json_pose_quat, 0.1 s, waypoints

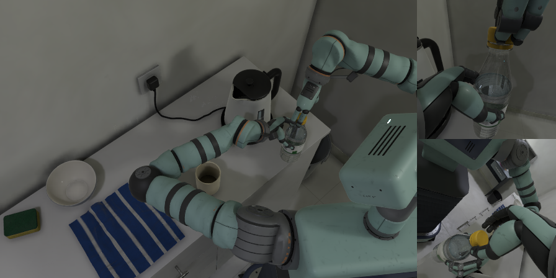R 409 50 263, 0 0 -100, -75 66 0, 40, tips 13 13 105, 18 65 105, 4 65 105. L 411 52 150, -33 -70 -63, -90 43 0, 51, tips 13 -8 105, 17 -72 105, 3 -72 106. Camera -175 359 1163, 51 -5 -86, -9 -100 0
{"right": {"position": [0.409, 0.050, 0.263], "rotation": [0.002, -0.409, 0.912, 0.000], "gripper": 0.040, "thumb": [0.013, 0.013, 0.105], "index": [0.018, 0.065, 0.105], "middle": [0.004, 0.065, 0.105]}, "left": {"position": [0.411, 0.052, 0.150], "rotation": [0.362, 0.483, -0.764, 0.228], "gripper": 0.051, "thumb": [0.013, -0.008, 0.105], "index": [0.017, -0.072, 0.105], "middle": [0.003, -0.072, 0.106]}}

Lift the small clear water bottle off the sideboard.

{"right": {"position": [0.408, 0.051, 0.262], "rotation": [0.000, -0.410, 0.912, 0.003], "gripper": 0.038, "index": [0.018, 0.064, 0.105], "middle": [0.004, 0.064, 0.105]}, "left": {"position": [0.410, 0.051, 0.151], "gripper": 0.037, "thumb": [0.016, -0.034, 0.100], "index": [0.017, -0.054, 0.104], "middle": [0.004, -0.062, 0.104]}}
